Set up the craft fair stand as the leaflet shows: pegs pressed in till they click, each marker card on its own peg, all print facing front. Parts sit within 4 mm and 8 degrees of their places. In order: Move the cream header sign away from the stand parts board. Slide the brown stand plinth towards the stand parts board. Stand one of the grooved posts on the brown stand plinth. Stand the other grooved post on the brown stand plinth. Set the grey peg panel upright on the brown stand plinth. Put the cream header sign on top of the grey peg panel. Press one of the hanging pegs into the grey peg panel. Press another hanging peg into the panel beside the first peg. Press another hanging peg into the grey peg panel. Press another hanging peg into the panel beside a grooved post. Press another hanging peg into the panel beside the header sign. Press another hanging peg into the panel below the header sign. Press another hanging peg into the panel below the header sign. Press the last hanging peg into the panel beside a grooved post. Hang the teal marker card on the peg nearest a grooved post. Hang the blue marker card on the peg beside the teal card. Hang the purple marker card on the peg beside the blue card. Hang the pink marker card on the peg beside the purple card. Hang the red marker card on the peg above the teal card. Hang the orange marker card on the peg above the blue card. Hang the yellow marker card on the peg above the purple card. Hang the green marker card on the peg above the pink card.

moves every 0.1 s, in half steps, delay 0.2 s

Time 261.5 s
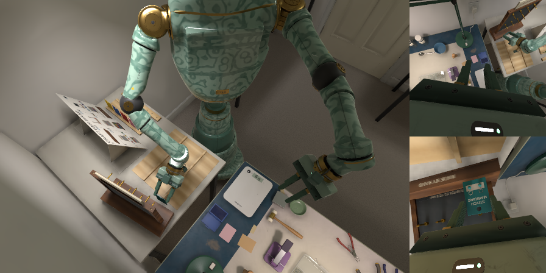C560 R450767322461558429587499451055e426691397 L556673299446582479464501593030e594639381

hold
hold
hold
hold
R495490496500502500500
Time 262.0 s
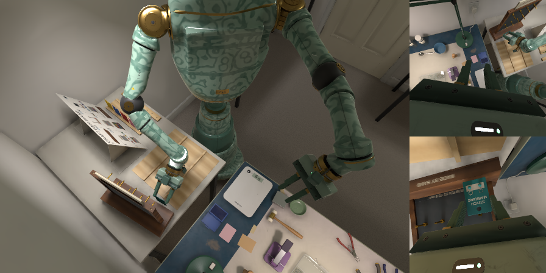C560 R450767322461558429587499451055e426691397 L556673299446582479464501593030e594639381

R489482490499502502500
R485480489499502502500
R485484489499504502500
R486488487
R491494487
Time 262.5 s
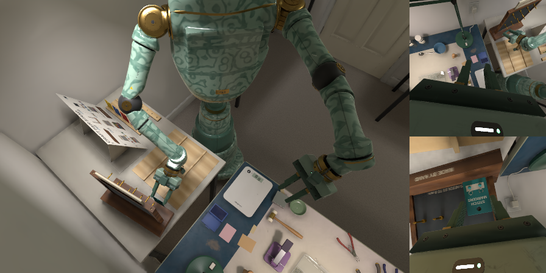C560 R447763319458557430586500449055e424689396 L556673299446582479464501593030e594639381

R491498487
R493500488
R493500488
R494500490
R498500495
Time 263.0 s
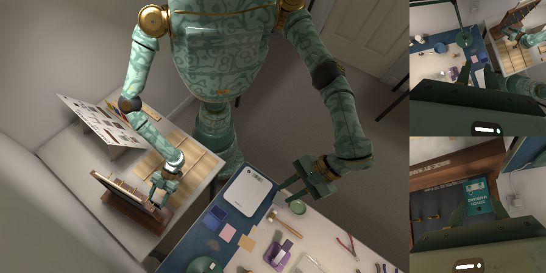C560 R445763315458557430586500449055e425689395 L556673299446582479464501593030e594639381

hold
hold
hold
R499500502500500500506
hold
hold
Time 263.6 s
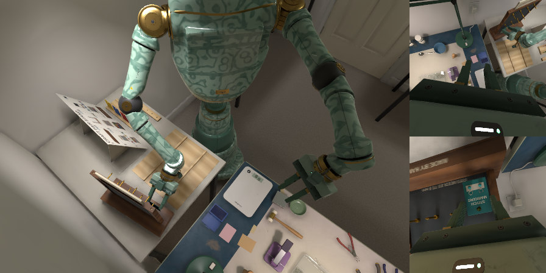C560 R445763315458557430586500449056e425689395 L556673299446582479464501593030e594639381

R500498500
hold
hold
R503496508500498500500
R510492520501496498500
R509492522e482492500
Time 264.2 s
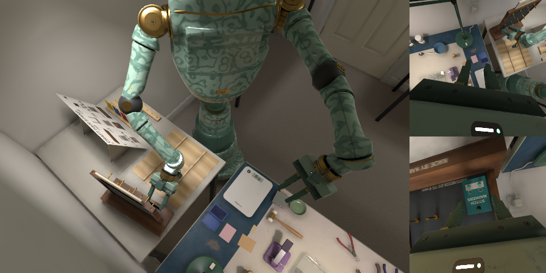C560 R445763315458557430586500449061e425689395 L556673299446582479464501593030e594639381

R506496512e492494498
hold
hold
hold
R499498502500500500460
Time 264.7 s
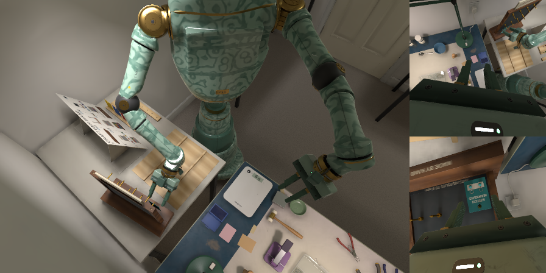C560 R446762318460558429587499450061e422688395 L556673299446582479464501593030e594639381

R499498502500500500460
R500498500500500500460
hold
hold
R496500494
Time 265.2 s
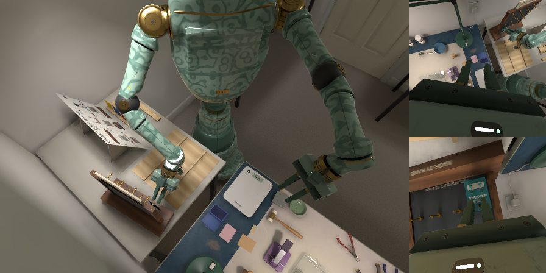C560 R446762318460558429587499450016e422688395 L556673299446582479464501593030e594639381

R493500488
R492498485
R493498488
R494498490
R496498494
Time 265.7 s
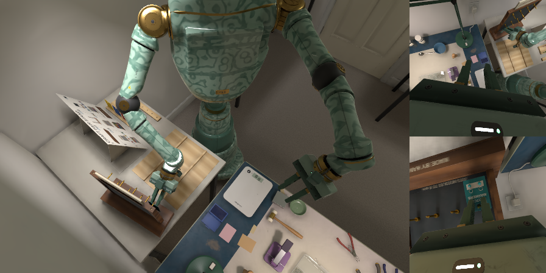C560 R444762315460558429587499450016e423688394 L556673299446582479464501593030e594639381

R497498496
R501500503
R511500523
R522500546
R512500568500504500500
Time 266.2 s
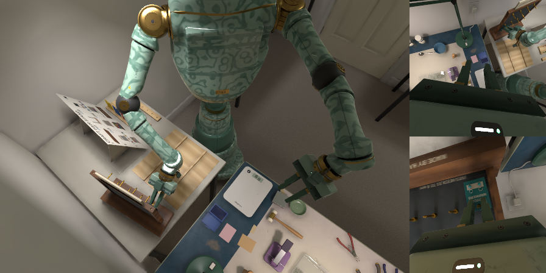C560 R445762316460558429587499450016e423688395 L556673299446582479464500593030e594639381

R495500582499508502500
R475498590499512502500e463496527
R459498596499514502500e458492529
R449498598500516504500
R448498600500516504500
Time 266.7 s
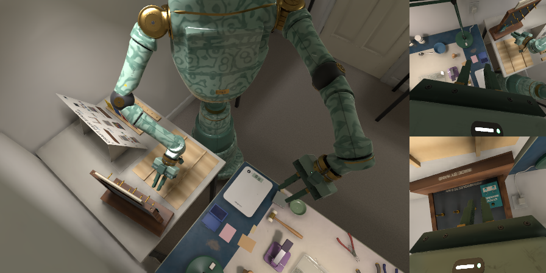C560 R442761337454558432583499444016e414687401 L556673299446582479464500593030e594639381

R450496600498516504500
R451498599498518504500
R449498598500518504500e470490530
R448496600500516504500e468488529
R448496600498514504500e469486534
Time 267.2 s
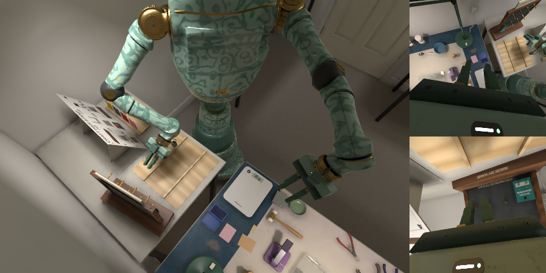C560 R427761366442556441573502431016e404685411 L556673299446582479464500593030e594639381

R449498598499512502500
R449498598501510503500
R450498596501506503500
R450498596499504502500
R451498594
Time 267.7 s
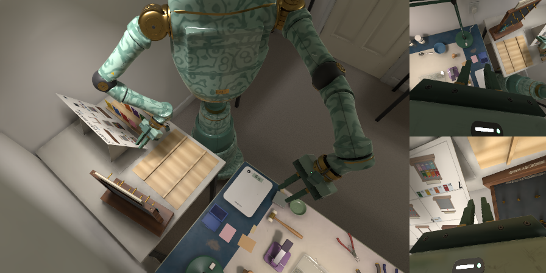C560 R415760390437556445567503426016e395681421 L556673299446582479464501593030e594639381

R450498596500502500500
R449498593e478480527
R450500591500498500500
R451500590501494498500
R449498593501492498500
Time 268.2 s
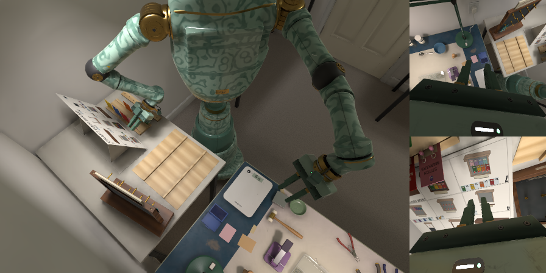C560 R402760415437556445567502425016e389676430 L556673299446582479464500593030e594639381

R450498591501492498500
R449500589501490498500
R449500589501490498500
R451498590501490498500
R452502588501490498500e505510527
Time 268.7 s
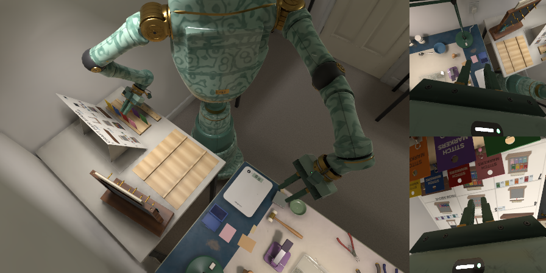C560 R388760439443557441573501431016e386672440 L556673299446582479464501593030e594639381

R454518573501492498500e513522524
R456532555501494498500e519528525
R472536527e519526516
R487532505502500501500
R495522496
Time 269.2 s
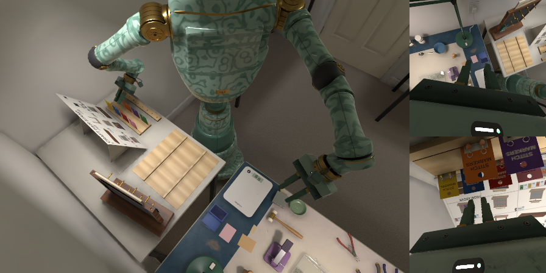C560 R376767456449558437578499437016e389678446 L556673299446582479464501593030e594639381

R498514495
R499508497
R498504499
hold
hold
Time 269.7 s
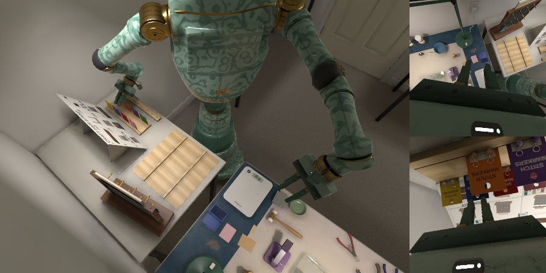C560 R376770456449558437578500437016e391680447 L556673299446582479464501593030e594639381

hold
R500500500500500500540
R500500500500500500540
R500500500500500500526
hold
R500506500501500498500
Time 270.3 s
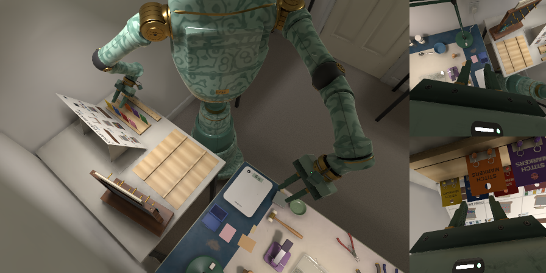C560 R376770455449558437577500437056e391680447 L556673299446582479464501593030e594639381

R501520498499500497500
R500530496499500497500
R496530494500500496500
R494524490
R493518488
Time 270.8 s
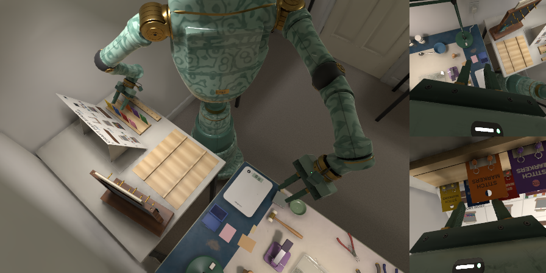C560 R376775455450559437577499437060e393683448 L556673299446582479464501593030e594639381

R494512490500502500500
R495504496
hold
hold
hold
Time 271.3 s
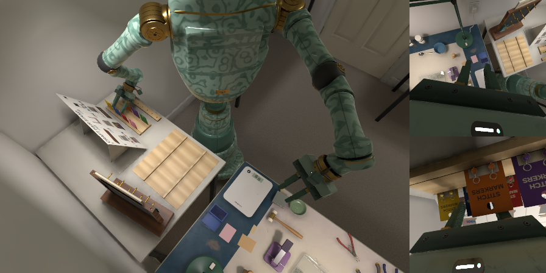C560 R374778453450560437577498436060e394684448 L556673299446582479464501593030e594639381

R498500499500500500497
R498500499500500500496
R498500499500500500497
hold
hold
hold
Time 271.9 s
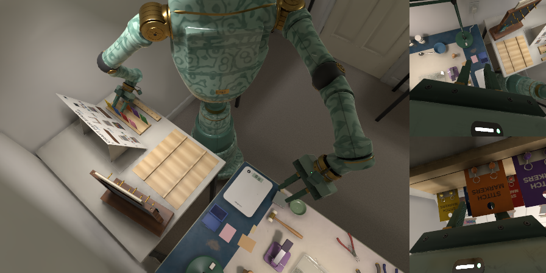C560 R374778452450560437577498437055e394684447 L556673299446582479464501593030e594639381

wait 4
R499490502
R499474502
R501452503502500501500
R503428504501500503500
R505408503e461440479
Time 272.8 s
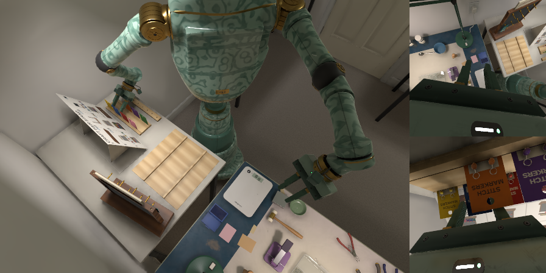C560 R374774453450560437577498437055e391680446 L556673299446582479464501593030e594639381

R510400498501500503500
R524414478503502504500
R541446446505504504500
R554476424505506503500
R560494415508508502500
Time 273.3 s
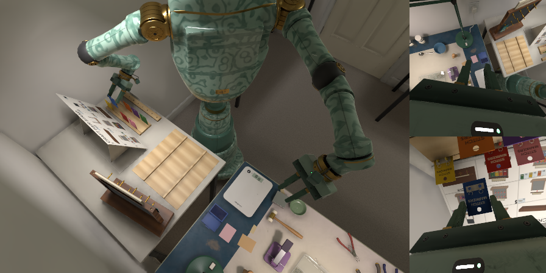C560 R378752450448561440576502435055e381663440 L556673299446582479464501593030e594639381

R563500415508508502500
R560502415508506502500
R560502415508506502500
R562502416508508502500
R563502415506508501500
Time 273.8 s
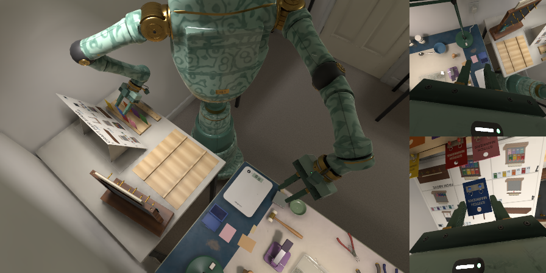C560 R395750425442564450571509430055e381661433 L556673299446582479464501593030e594639381

R561504414506506501500e521532461
R559504413506504501500e526534455
R558506410504504500500
R554508408503502499500
R553510408501498498500
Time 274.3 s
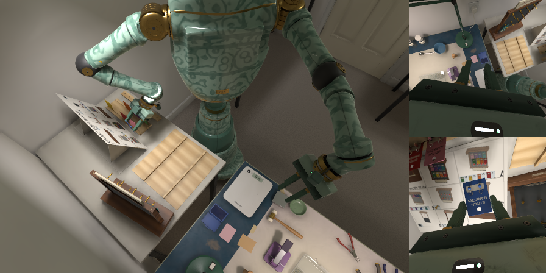C560 R410751403439566457567514427055e387670423 L556673299446582479464501593030e594639381

R551512407500494500500
R548514403498492499500
R544518402495490497500
R541522400491486496500
R537524398488482497500e534520470
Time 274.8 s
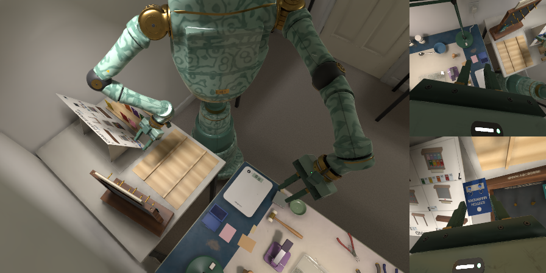C560 R425755375441566454570514430055e397679413 L556673299446582479464501593030e594639381

R535524397486478496500
R534526395485476495500
R534528396486476493500
R524526403487480494500
R511524408489484495500
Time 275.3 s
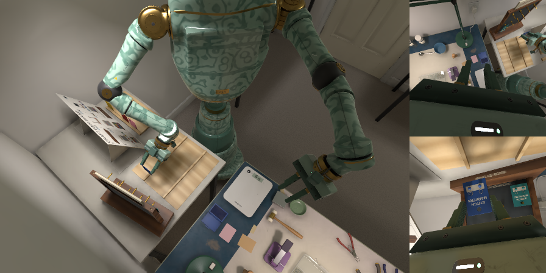C560 R434762349451562438581505441055e407685406 L556673299446582479464501593030e594639381

R497522426493488497500
R487514452
R486508473e505498489
R489504486498498499500e502496492
R494502493
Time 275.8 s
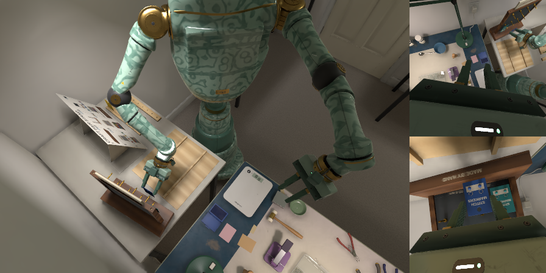C560 R435767330460559430586500450055e413687402 L556673299446582479464501593030e594639381

R497500496
R498500499
hold
hold
hold
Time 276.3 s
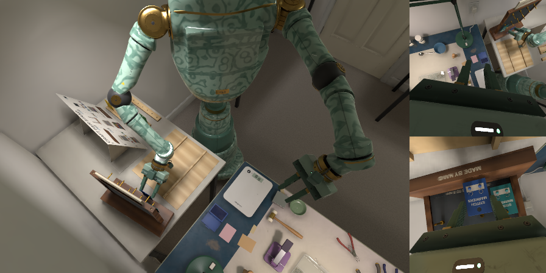C560 R434768328460558429587499451055e413687402 L556673299446582479464501593030e594639381

R498486499
R497474496498500499500
R495476491
R493484488497500501500
R491492487
R492496485
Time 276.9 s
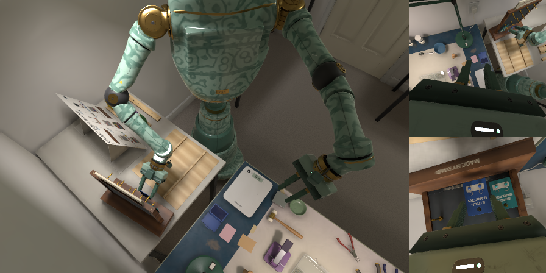C560 R432763326460557428587498451055e411685402 L556673299446582479464501593030e594639381

R492500485
R491502487
hold
hold
hold
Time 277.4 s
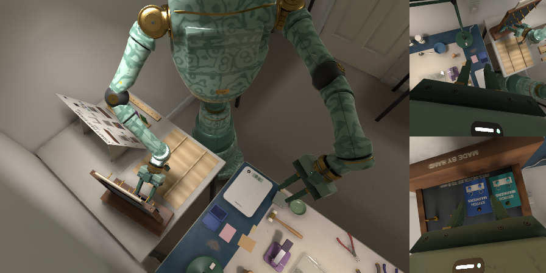C560 R431764323460557428587498450055e412685401 L556673299446582479464501593030e594639381

hold
R500498500500500500506
hold
hold
hold
hold
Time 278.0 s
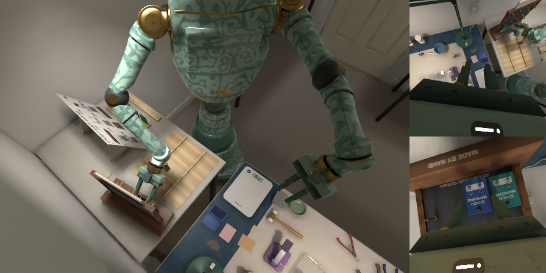C560 R431764323460557428587498450061e412685401 L556673299446582479464501593030e594639381

hold
R501498503
R507494514503500499500
R511488523
R508490517
hold
R502500501
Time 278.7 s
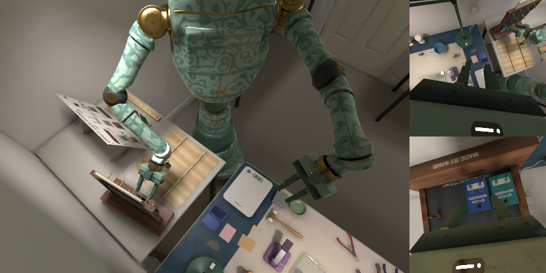C560 R432762326461558429587499450061e410684402 L556673299446582479464501593030e594639381

R502500501
hold
hold
R499500502500500500460
R500500500502500501460
R500498500500500500470
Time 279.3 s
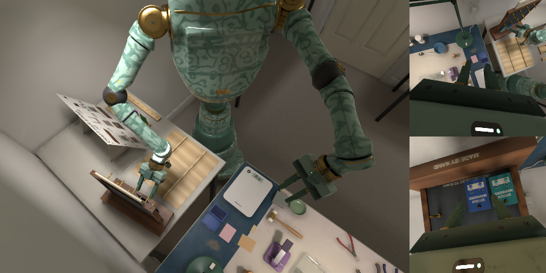C560 R432762326460558429587499450047e410684402 L556673299446582479464501593030e594639381

hold
R497498496500500500500
R494500490
R493500486
R493498488
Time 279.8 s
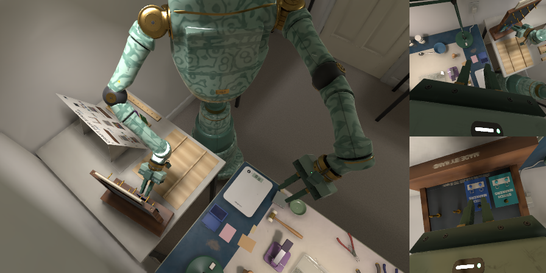C560 R431762324460559429587499451017e410684401 L556673299446582479464501593030e594639381

R494498490
R494498490
R494498493
hold
R507500512
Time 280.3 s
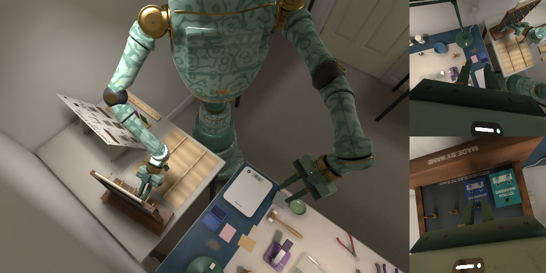C560 R430762322460559429587499450017e411684400 L556673299446582479464501593030e594639381

R520500534
R522500557
R516500574500502500500
R501500587e473494525
R486498595499504502500
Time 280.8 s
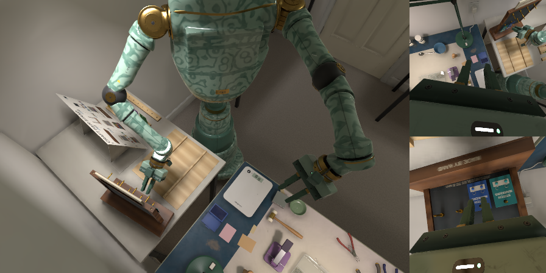C560 R434762332460559430587499450017e408684404 L556673299446582479464500593030e594639381

R476498602499504502500
R475500605500504500500
R475498605500504500500
R474498603501506503500
R474498603
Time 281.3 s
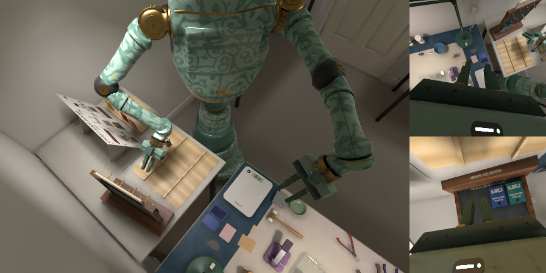C560 R428761362458559431585499447017e398681414 L556673299446582479464500593030e594639381

R475500603499504502500e477490534
R475498603500504500500
R474498603500504500500
R473498604499506502500
R474498603
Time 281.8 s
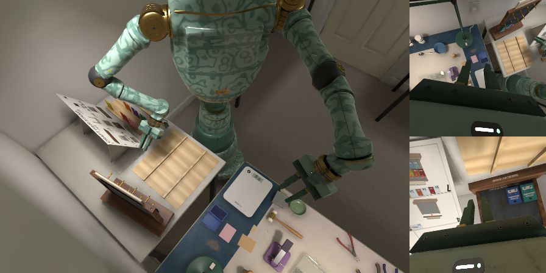C560 R422761387456559433583499445017e392679424 L556673299446582479464500593030e594639381

R475498603499504502500
R475500603500504500500
R474498601500504500500e496502531
R474498601499504502500e499504530
R474498601499504502500e502506534
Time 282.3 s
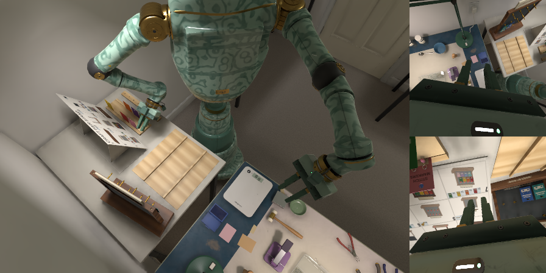C560 R415761414453559434581499441017e390678434 L556673299446582479464501593030e594639381

R476498602502504501500
R476498602502504501500
R475498603500504500500
R477508591500504500500
R474526574499504502500
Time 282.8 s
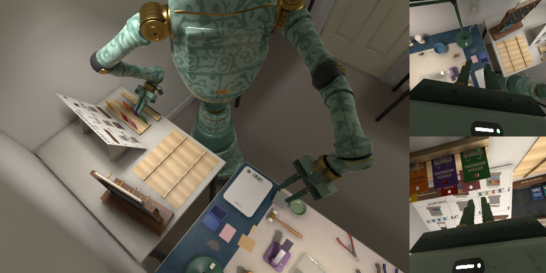C560 R407760445450559436579500438017e391680445 L556673299446582479464501593030e594639381

R478536547
R485534517
R492526498
R496518494
R499510497e505508489
